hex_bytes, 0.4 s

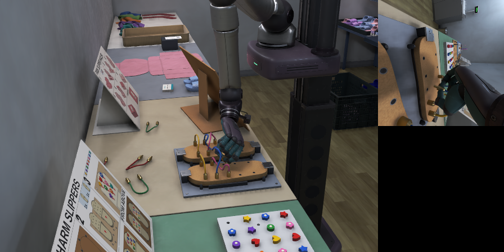R 74 631 1099, -56 74 -36, 53 -1 -85, 0, tips 18 35 106, 19 55 107, 7 45 63, -10 43 56, -22 42 51. Base. Camera 689, -2 42 91, 100 4 0

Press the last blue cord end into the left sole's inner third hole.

8117C47F97FF6B0801FFF800800800800800800800800800800800800800800800800800800
